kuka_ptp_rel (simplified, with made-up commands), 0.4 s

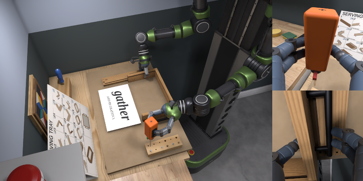R joints 28 -19 102 39 -91 76, 323 -274 900, 1 -1 -100, -29 -96 1, 44, tips 0 -30 145, 12 31 146, -12 32 146. L joints 0 -15 103 80 -32 11, 587 184 1110, 98 15 -14, 15 -99 -3, 35, tips 0 28 145, 12 -25 145, -12 -25 145. Torso joints 827. Base. Camera 893 571 1951, -33 -55 -77, -84 54 -3

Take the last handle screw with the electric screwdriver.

R: GRIP(29.7)
L: PTP_REL {A1 -0.21, A2 0.63, A3 -4.73, A4 6.62, A5 0.68, A6 -7.74}
L: GRIP(20.4)
